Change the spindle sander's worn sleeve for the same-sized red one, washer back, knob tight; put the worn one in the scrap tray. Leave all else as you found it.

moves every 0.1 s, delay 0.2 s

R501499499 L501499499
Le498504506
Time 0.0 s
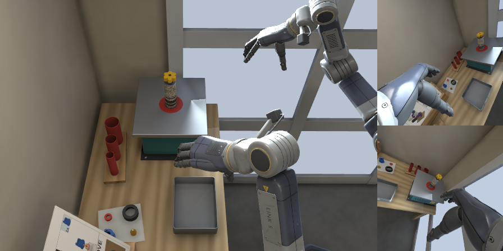C550 R562681463500600500406500533095t515488623i521606624m504606625r487607622l472604602e626693474 L514673363496599516587511451096t515512623i521394624m504394625r487393622l472396602e548685292

Le495511514
Le494514520
Le496511516
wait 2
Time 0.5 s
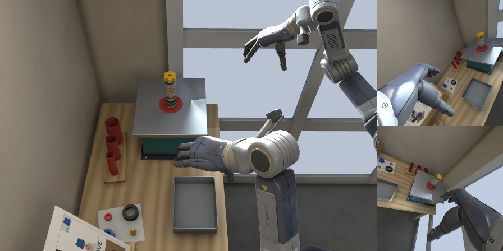C550 R562681463500600500406500533095t515488623i521606624m504606625r487607622l472604602e626693474 L514673363496599516587511451096t515512623i521394624m504394625r487393622l472396602e546689297

hold
B503498505
L501500499 B510492517
B521485533
B531479547
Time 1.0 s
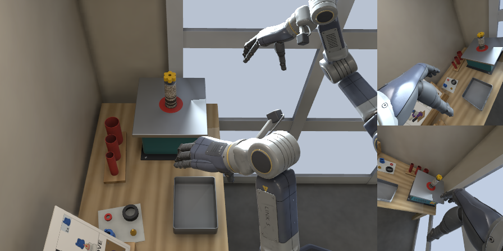C550 R560681462500600500405500532095t515488623i521606624m504606625r487607622l472604602e625693474 L514673362496599516587511452096t515512623i521394624m504394625r487393622l472396602e546690299

B538475558
B542472565
B544471568
B542472566
B537475559
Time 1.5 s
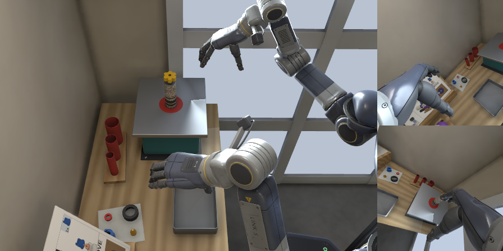C550 R523682459500600500401501512095t515488623i521606624m504606625r487607622l472604602e590693482 L498674351493599514595511471096t515512623i521394624m504394625r487393622l472396602e544690295

B530480548
B522486535
B512492519
hold
hold
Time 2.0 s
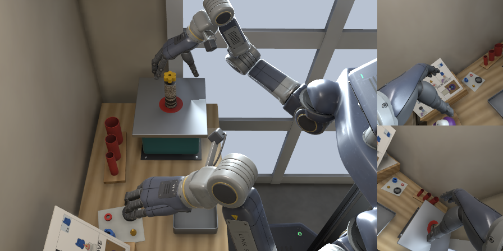C550 R492682448501600500400501494095t515488623i521606624m504606625r487607622l472604602e550693483 L488674338490599513599511489096t515512623i521394624m504394625r487393622l472396602e543690291

hold
hold
hold
hold
hold
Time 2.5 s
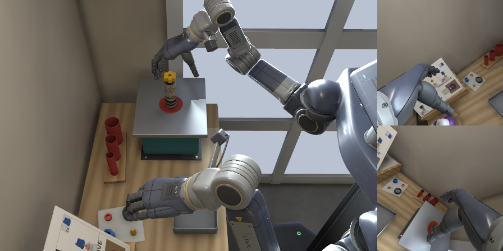C550 R493681448500600500400500493095t515488623i521606624m504606625r487607622l472604602e548693483 L489673337490599513599511490096t515512623i521394624m504394625r487393622l472396602e543690291

hold
hold
Rr500499500
Ri501500500m501500500r500480501l501492504
Ri502500500m502500500r501448487l503463506
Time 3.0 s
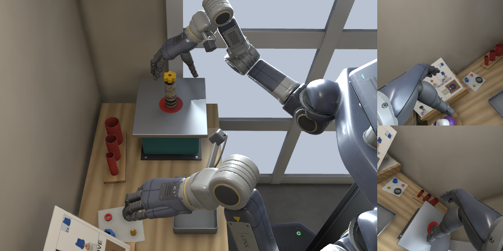C550 R493681448500600500400500493095t515488623i521606624m504606625r487607622l472604602e548693483 L489673337490599513599511490096t515512623i521394624m504394625r487393622l472396602e543690291

Ri502500500r502438457l507439486
Rr502459447l506447460
Rr502487461l505474456
Rr501499488
Rr500500498
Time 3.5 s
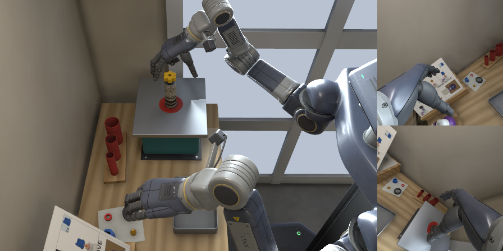C550 R493681448500600500400500493095t515488623i523606624m506606625r489540575l479539579e548693483 L488673337490599513599511490096t515512623i521394624m504394625r487393622l472396602e543690291

R501500500r500500498
Rl500500498 L501498500
R501500499e500500501 L501495500e500495501
R501500499r500500498l500500498e500499502 L501491499e500492500
Rr500500499e500499502 L502488499e499489500
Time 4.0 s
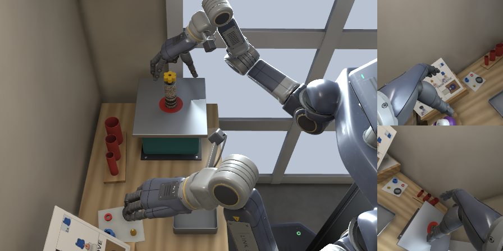C550 R493682448500600500400500493095t515488623i523606624m506606625r490540567l479538562e548693483 L488673337490599513599511490096t515512623i521394624m504394625r487393622l472396602e543690291

Rl500500499e500499503 L502485499e499486500
Rl500501499e501499503 L501483500e500484500
Re502498503 L501482500e500482500
Re502498503 L501480499e500481501
Re502497502 L502479499e500481501
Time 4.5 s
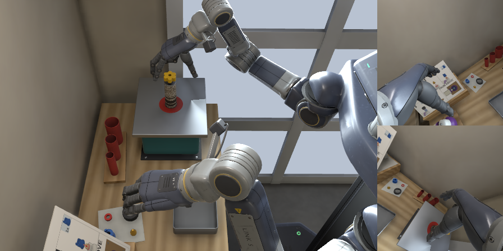C550 R493682448500600500400500493095t515488623i523606624m506606625r490540566l479539560e549692485 L488665337490599513599511490096t515512623i521394624m504394625r487393622l472396602e543683291

Re502498502 L502480500e499481501
Re503497502 L501481500e499481500
Re504496502 L501482499e499483500
Re504497502 L502484499e500485500
Re502497501 L502487500e500487500
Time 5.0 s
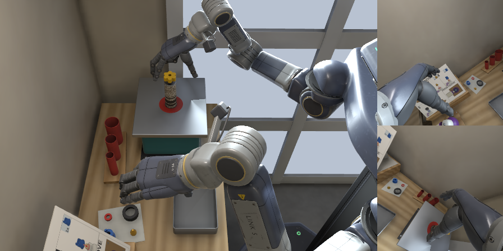C550 R493682448500600500400500493095t515488623i523606624m506606625r490540566l479539560e550691486 L488654337490599513599511490096t515512623i521394624m504394625r487393622l472396602e543672291

R502498500e501498500 L501489499e500490500
Re501498500 L501492499
hold
R501499499
hold
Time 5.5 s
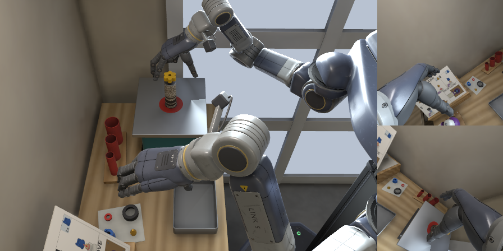C550 R493682448500600500400500493095t515488623i523606624m506606625r490540566l479539560e552689487 L488649337490599513599511490096t515512623i521394624m504394625r487393622l472396602e543665291

hold
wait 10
R501501504500504500500t500505501i500491501m500494500e503498503
R500503509500508500500t500512501i500485501m500488500e507496506
R499505514500512500500t500512501i501486500m500488500e510494509
R498507517500515500500t500513500i501491500m500488500e514492512
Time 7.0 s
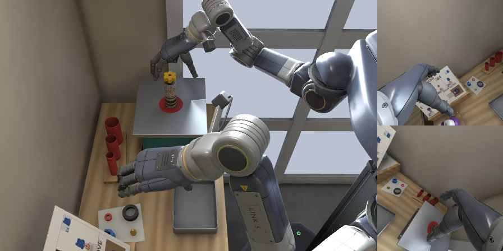C550 R493682448500600500400500496095t515489623i523603625m506605625r490540566l479539560e553689488 L488649337490599513599511490096t515512623i521394624m504394625r487393622l472396602e543665291

R498508519500517500500t500505500m500495500e515490512
R498508520500518501500t500505500m500495500e515489511
R498509520500518500500t500505500i500497500m500498500l500500499e514489510
R498508520500518500500t500513500i499494500m500494500r500500498l500500498e512486508
R498508520500518500500t500503500i500498500m500498500r499500500l501500500e509486506
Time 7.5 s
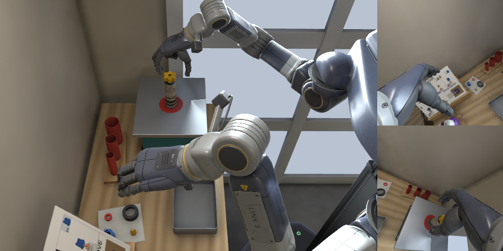C550 R491685457500600500402501521069t515504624i524588625m506590625r490540566l479539560e560684494 L488649337490599513599511490096t515512623i521394624m504394625r487393622l472396602e543665291

R498508520501518500500t500497500i500502500r500500501e509485505
R498508520501518500500r500500501l500500501e506486503
R498507520500518501500e503490501
R498508520500518501500
R498508520500518500500
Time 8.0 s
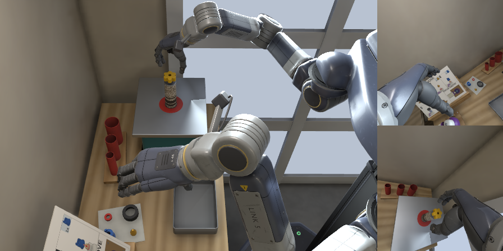C550 R489691469501600500417501556063t515508624i524586625m506586625r490540566l479539560e566677497 L488649337490599513599511490096t515512623i521394624m504394625r487393622l472396602e543665291

R497510520500518500500
R498512519501517500500e497495498
R499517516501514500500e501492500
R499521513500512500500
R500520507500507500500 L502499499
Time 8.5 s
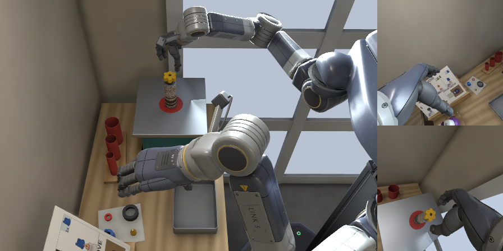C550 R487697481500600500440500580064t515507624i524586625m506586625r490540566l478539560e565675497 L488649337490599513599511490096t515512623i521394624m504394625r487393622l472396602e543665291

R501516502
R501509499
hold
hold
hold
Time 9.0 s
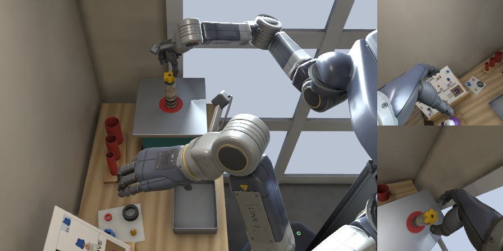C550 R486706485500600500450500587064t515507624i524586625m506586625r490540566l478539560e566678498 L488649337490599513599511490096t515512623i521394624m504394625r487393622l472396602e543665291

hold
hold
hold
R503498499
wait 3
R501503497t500505500i500496500m501496500
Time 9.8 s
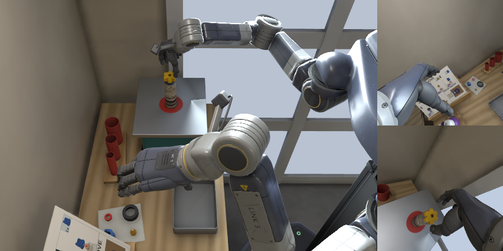C550 R486706485500600500450500586064t515507624i524586625m506586625r490540566l478539560e566678498 L488649337490599513599511490096t515512623i521394624m504394625r487393622l472396602e543665291

R501508495i500495500m501495500e498502499
R502512495t500505500i500495500m500495500e500504501
R502513496t500504500i500495500m500495500
R502511497t500504500i500495500m500495500
R501508498t500504500i500495500m500495500
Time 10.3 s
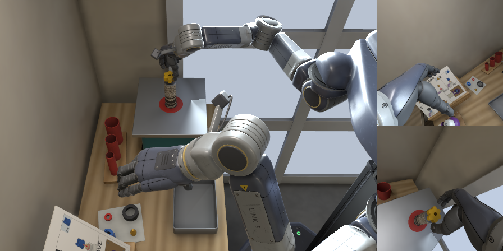C550 R487709483500600500450500586055t515511624i524582625m507582625r490540566l478539560e566679498 L488649337490599513599511490096t515512623i521394624m504394625r487393622l472396602e543665291

R501505499t500504500i500495500m500495500
R501502499t500504500i500495500m500495500
Rt500504500i500495500m500495500
Rt500504500i500499500m500499500
R502499499t500504500m500501500
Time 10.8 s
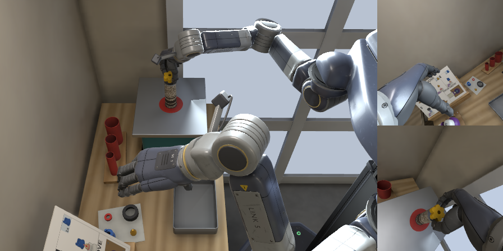C550 R487714483500600500450500586041t515518624i524574626m506574626r490540566l478539560e567682498 L488649337490599513599511490096t515512623i521394624m504394625r487393622l472396602e543665291

R502499499500498500500t500504500
R502499499500489500500t500506499i499495499m500495499
R501499499500478500500t501517496i499488498m499489497r500500497l501500498
R501500500500467500500t502527492i498483496m499484495e525508510
R502499499499460500500t502530490i498481495m499483494r500500497l501500497
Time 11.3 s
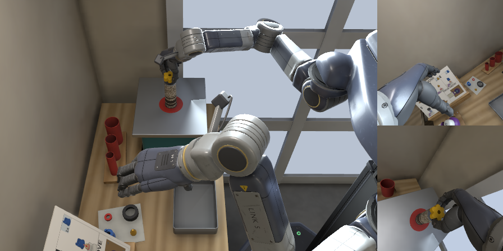C550 R487714483500600500440500580037t516522624i524574626m506574626r490540566l478539560e568682499 L488649337490599513599511490096t515512623i521394624m504394625r487393622l472396602e543665291

R503499499499457500500t502531489r500500497e527512508
R502499499500456501500r500500497l501500497
R503499499500456501500r500500497
R503499499500456500500r500500497l500500498
R502499499500456500500t501529490r500501497l500500498e493507497
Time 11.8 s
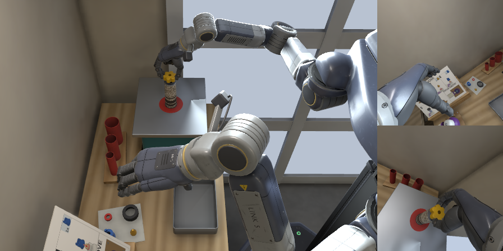C550 R486714483500600500401500516033t516524624i523573625m506572625r490540561l479539555e582688503 L488649337490599513599511490096t515512623i521394624m504394625r487393622l472396602e543665291

R502499499500457500500
R503499499500465500500r500501498l500501498
R503499499500475500500
R503499499500486500500
Rr499501499l500501499
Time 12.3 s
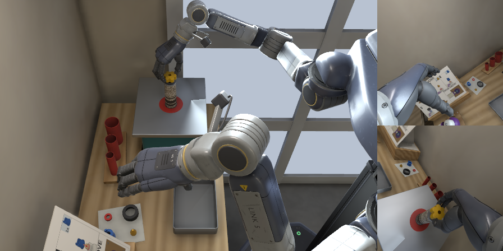C550 R486714483500600500416500446034t515524624i523573625m506573625r490541558l479540552e579693502 L488649337490599513599511490096t515512623i521394624m504394625r487393622l472396602e543665291

hold
R503499500500500499500
Rm500483494r500502499l500501499
hold
hold
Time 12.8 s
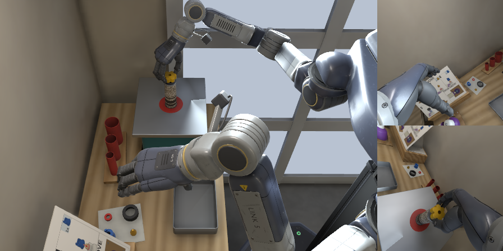C550 R486714483499600500420499439034t515524624i523573625m506573625r490542556l478541551e577693501 L488649337490599513599511490096t515512623i521394624m504394625r487393622l472396602e543665291

R501498499t501515496i499490498m500491497r500499500
R499497498t500499500i500499500m499500500l500499501
R499497497t500499500i500502500m500502500
R498497497t500499500i500503500m500503500
R496497496t500498500i500504500m500504500
R494498495t500493500i500508500m500508500r500499502l501500501
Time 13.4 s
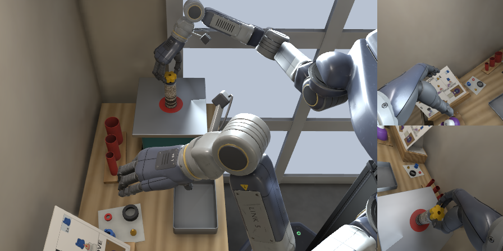C550 R486714482500600500420500440038t515520624i523573625m505574625r490542556l478541551e576692501 L488648338490599513599511490096t515512623i521394624m504394625r487393622l472396602e543665291

R492498497500502500500t499485499i500515500m500515500r500499504l501500503
R489498501500504500500t498486499i500512500m500511500l501499503e492493498
R483499503500507500500t498489499r500499506l501497504
R479499501500509500500i500501500l501498503
R480499493500509500500t498500500m501501500r500500504l501499503
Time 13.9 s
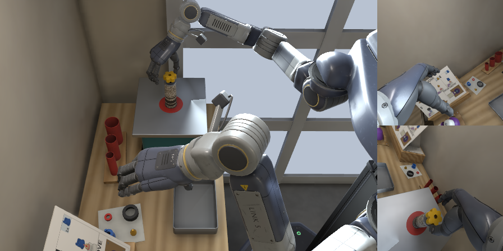C550 R482713482500600500419500442070t516503624i523588626m506588626r490541559l478541554e573690500 L488649337490599513599511490096t515512623i521394624m504394625r487393622l472396602e543665291

R484499485500509500500t499504500r500500502
R492499479500509501500t502506501r500500502l500500502
R501499477500509501500t507506501
R511499481500510500500t513506502e508500504
R519499487500511499500t518502502l500501501e516500507
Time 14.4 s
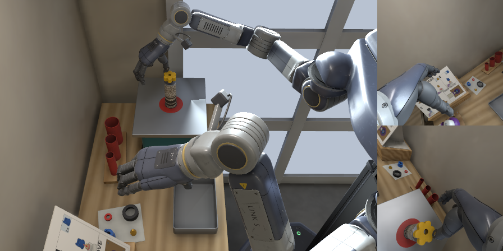C550 R472713479500600500410500456075t504499623i523589626m507589625r490540565l479538558e567689498 L488649338490599513599511490096t515512623i521394624m504394625r487393622l472396602e543665291

R523500500500511499500t518493501e519501508
R523500512500511500500t513488500
R515500521499510500500t505489500
R505501525499510500500t500490500
R494501523500510500500
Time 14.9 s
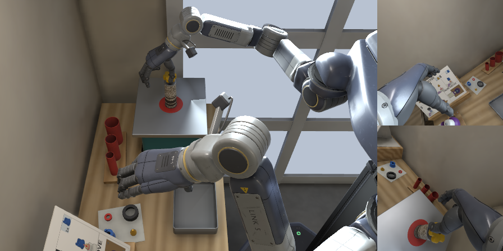C550 R479712476500600500404500473065t523509624i523589626m507590625r490540566l479539560e575689501 L489649337490599513599511490096t515512623i521394624m504394625r487393622l472396602e543665291

R487500519501509500500t492497500
R482500510501509500500t490503500
R479499501500509500500t489509501e482491494
R481499490500509501500t495513501e485490495
R488499482500510501500t502512501e489494496
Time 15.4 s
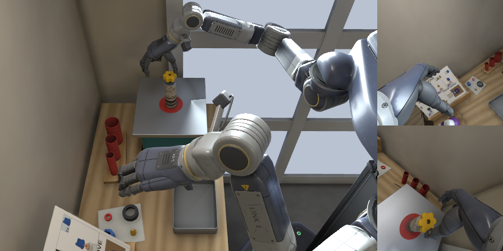C550 R476713487500600500400500491082t519492623i523589626m507590625r490540566l479539560e574688501 L489648337490599513599511489096t515512623i521394624m504394625r487393622l472396602e543665291

R499499478500510500500t507511501e495497498
R510498479500510500500t511506501
R519498486500510500500t511498500
R524499496500510500500t508493500
R523500508500510500500t504490500
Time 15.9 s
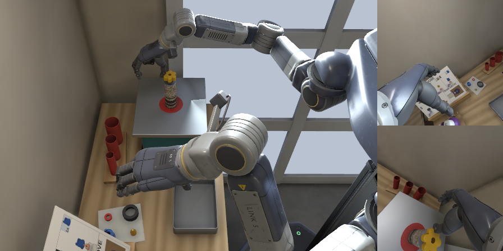C550 R471712480500600500400500509059t511514624i523589626m507590625r490540566l479539560e570684500 L488649337490599513599511490096t515512623i521394624m504394625r487393622l472396602e543665291

R519501516500509500500t500489500
R512501523500509500500t494489500e511496504
R504500526500510499500t493493500e505494502
R494500524501510499500t491499500e493495498
R485500518501509500500t490504501
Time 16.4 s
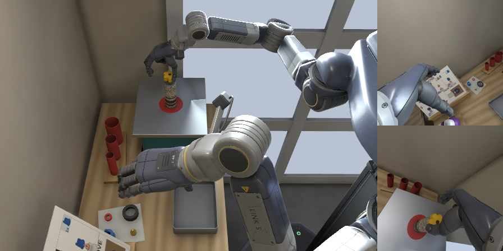C550 R480712484500600499403500526073t526501624i523589626m507590625r490540566l479539560e578684502 L489649337490599513599511490096t515512623i521394624m504394625r487393622l472396602e543665291

R480500508500509501500t490509501
R480500496500509501500t496511501
R487499486500509500500t502512501
R495498480500510500500t508509501
R506498479501510500500t510503501
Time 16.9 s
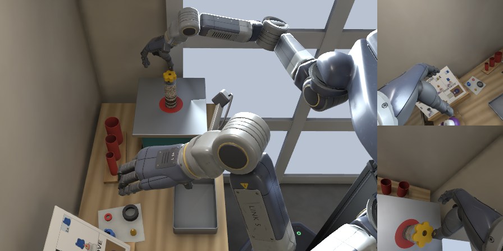C550 R475712492500600499409500542077t507497623i523589626m507590625r490540566l479539560e572682500 L488648338490599513599511489096t515512623i521394624m504394625r487393622l472396602e543665291

R516499481501510500500t510496500
R523500489500510500500t508489500e507497503
R526500500500510500500t503486500e512498506
R525500511500509500500t498485500e513499506
R520500520500509499500t492488500
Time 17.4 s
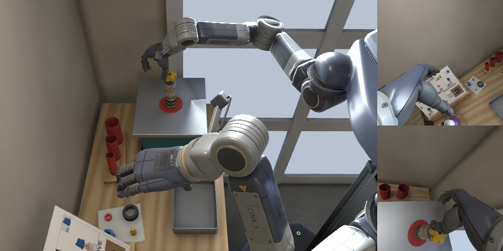C550 R476712484500600500419500558058t521516624i523589626m507590625r490540566l479539560e569680499 L488649337490599513599511490096t515512623i521394624m504394625r487393622l472396602e543665291

R510500524500509499500
R500500524500510500500t490501500
R491500519500510500500t492505500
R484500511501509500500t496508500
R482500500501509500500t501508500
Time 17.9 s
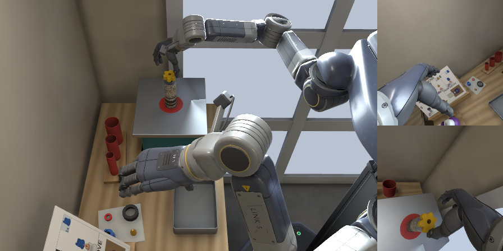C550 R483712493500600499431500572079t515495624i523589626m507590625r490540566l479539560e574679501 L489648337490599513599511490096t515512623i521394624m504394625r487393622l472396602e543665291

R485499490500510500500t506507501
R492499482500510500500t509504501e481495490
R501499477500509500500t511499501e486494492
R511500478500509500500t511492501
R520500482500510500500t507486501
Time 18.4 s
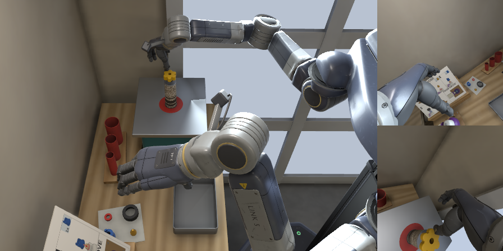C550 R476712494500600500445500583061t507513623i523589626m507590625r490540566l479539560e564677497 L488649338490599513599511489096t515512623i521394624m504394625r487393622l472396602e543665291

R521500490500508500500t500484500
R519500496500505500500t494485500
R518500491t492490499
R516501483500501499500t492495499
R509500486t495501500
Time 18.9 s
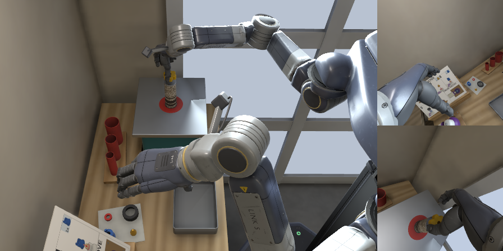C550 R481712487499600500457500590069t523505624i523589626m507590625r490540566l479539560e564677497 L488649337490599513599511490096t515512623i521394624m504394625r487393622l472396602e543665291

Rt498505501
Rt500506501
hold
Ri500497500m500496500
R501500499t500503500i500496500m500495500
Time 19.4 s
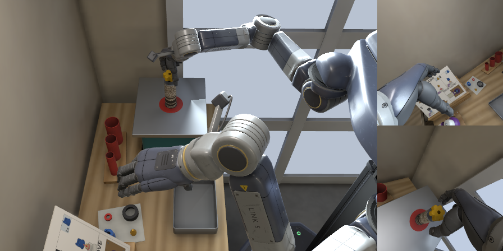C550 R487712483500600500458500591072t515502625i523589626m507590625r490540566l479539560e565678497 L488649337490599513599511490096t515512623i521394624m504394625r487393622l472396602e543665291

R501501499t500503500i500496500m500495500
R501501499t500503500i500496500m500495500
R501500499t500503500i500496500m500495500
Rt500503500i500496500m500495500
Rt500503500i500495500m500495500
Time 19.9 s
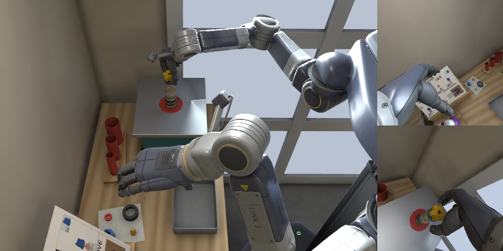C550 R487713482500600500458500591062t515506625i523584626m507584625r490540566l479539560e565678497 L488649337490599513599511490096t515512623i521394624m504394625r487393622l472396602e543665291

Rt500503500i500495500m500495500
Rt500504500i500495500m500495500
Rt500504500i500495500m500495500
Rt500504500i500495500m500495500
Rt500505500i500494500m500499500
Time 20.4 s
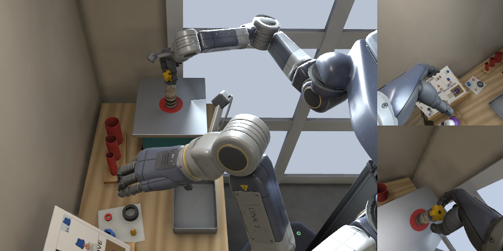C550 R486713482500600500458500591050t515511625i523577626m507576626r490540566l479539560e565678497 L488649337490599513599511490096t515512623i521394624m504394625r487393622l472396602e543665291

Rt500505500i500499500
Rt500505500
Rt500501500i500498500m500499500
Rt501507499i500493499m500495499r500500499l500500499
R501499499500498500500t501515497i499489498m499491497r500500497l500500497
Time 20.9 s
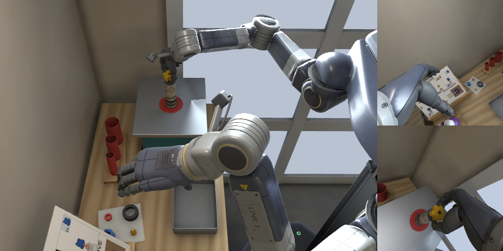C550 R486713483500600500458500591042t515517625i524574626m507574626r490540566l479539560e565678497 L488649337490599513599511490096t515512623i521394624m504394625r487393622l472396602e543665291

R501499499500488500500t501520495i499487497m499489496l501500497e508499504
R501499499500476501500r500500497
R502498500500465501500t501520495i499488497m500489497r500500497l501501498e528507513
R501498500500457500500t501520496l501500498
R501498499500454500500r500500497l500500498
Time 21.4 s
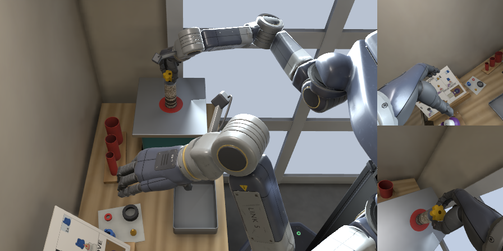C550 R486713482500600500442500582037t515519624i524571625m505572625r490540563l479539557e569679499 L488649337490599513599511490096t515512623i521394624m504394625r487393622l472396602e543665291

R501498499500453500500m501490497l500500498e523517506
R501498500500453500500r500501497l500500498
R501498500500453501500
R501499499500452501500l500501498
R501499499500452500500e484505495
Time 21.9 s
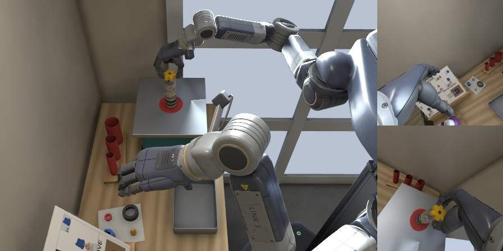C550 R486712483501600500401501510036t515519624i525570625m506571625r490540559l479540553e583686504 L488648337490599513599511490096t515512623i521394624m504394625r487393622l472396602e543665291

R500499499500453500500r499501499
R501498499500453500500
R501499498500452500500l500501499
R501499498500454501500i497489498r500501499
R501498498500463501500e466480483
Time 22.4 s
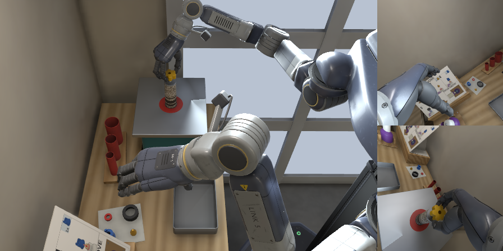C550 R486712483501600500430500429036t515519624i525570625m506571625r490541557l478541552e573689500 L488649337490599513599511490096t515512623i521394624m504394625r487393622l472396602e543665291

R502498499501473501500
R501496500501486500500
R501495500501496500500
R502494499
R502492499
